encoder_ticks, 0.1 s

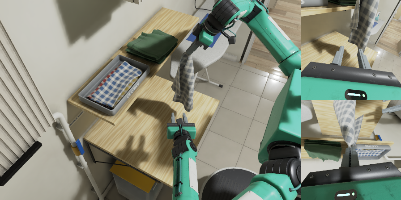R joints 112 26 -69 104 -88 101 62, 536 -41 482, 45 15 -88, -31 95 0, 2. L joints 125 64 -140 137 131 10 -43, 489 126 262, 49 -83 -27, -87 -50 -2, 38. Torso joints 671. Base. Camera 284 716 1110, 32 -55 -77, -87 -50 -1
3326,2346,1258,3235,1047,3193,2751,2,3466,2775,454,3605,3543,2165,1557,38,671,0,0,2048

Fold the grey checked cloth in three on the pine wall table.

3327,2345,1258,3234,1048,3194,2751,4,3516,2710,398,3635,3620,2289,1531,38,670,0,0,2048
